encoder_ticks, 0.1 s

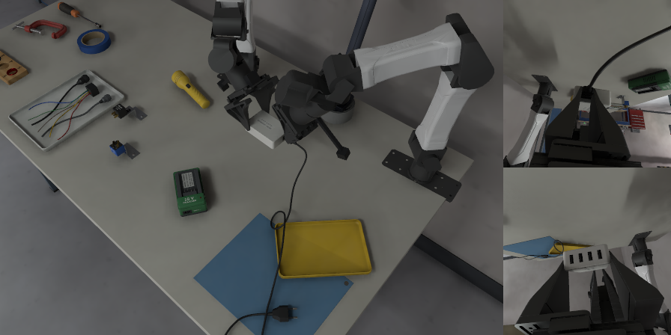R joints 32 -18 124 42 56 -43, 266 -91 932, 8 70 -70, -99 10 -1, 66. L joints 46 -1 106 49 64 -45, 265 19 933, -4 -59 -81, 99 -11 4, 17. Camera 847 389 1713, -46 -40 -79, -63 78 -3
2407,1840,3460,2528,2687,1560,66,2576,2034,3258,2601,2781,1541,17

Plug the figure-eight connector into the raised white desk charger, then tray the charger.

2408,1840,3461,2521,2686,1563,56,2576,2034,3258,2594,2778,1541,7
